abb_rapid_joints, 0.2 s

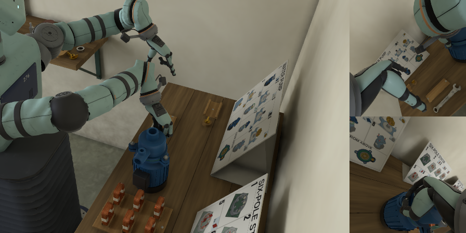R joints 116 18 -91 73 118 -117 155, 544 44 161, -1 -1 -100, 77 -63 0, 3, tips 14 27 91, 15 48 92, 5 38 53. L joints 70 70 -23 119 116 -121 90, 482 237 268, 0 0 -100, -99 14 0, 60, tips 13 11 103, 12 -89 104, 5 -36 62. Torso joints 228. Base. Camera 702 -716 938, -12 74 -67, 97 23 8
T_ROB_R: MoveAbsJ [116.3,18.1,-90.9,73.1,118.2,-117.0,155.1], vmax, fine, tool0;
T_ROB_R: g_MoveTo 3.4;
T_ROB_R: Set_thumb [13.6,27.0,90.5];
T_ROB_R: Set_index [15.2,48.2,92.2];
T_ROB_R: Set_middle [4.9,37.9,53.2];
T_ROB_L: MoveAbsJ [69.8,70.3,-23.1,119.0,115.8,-121.3,89.6], vmax, fine, tool0;
T_ROB_L: g_MoveTo 60.4;
T_ROB_L: Set_thumb [13.1,10.6,103.2];
T_ROB_L: Set_index [12.5,-88.6,103.9];
T_ROB_L: Set_middle [5.4,-36.3,62.0];
Set_torso [228.0];
Set_base [0.0,0.0,0.0];

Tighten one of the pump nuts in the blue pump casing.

T_ROB_R: MoveAbsJ [116.4,18.2,-90.9,73.5,118.2,-117.0,155.5], vmax, fine, tool0;
T_ROB_R: g_MoveTo 0.0;
T_ROB_R: Set_thumb [16.1,36.0,86.0];
T_ROB_R: Set_index [16.7,40.2,87.2];
T_ROB_R: Set_middle [5.2,36.9,53.4];
T_ROB_L: MoveAbsJ [69.8,70.3,-23.1,119.1,115.9,-121.3,89.7], vmax, fine, tool0;
T_ROB_L: g_MoveTo 60.0;
T_ROB_L: Set_thumb [12.4,10.1,103.6];
T_ROB_L: Set_index [12.5,-88.7,104.2];
T_ROB_L: Set_middle [5.4,-36.9,61.6];
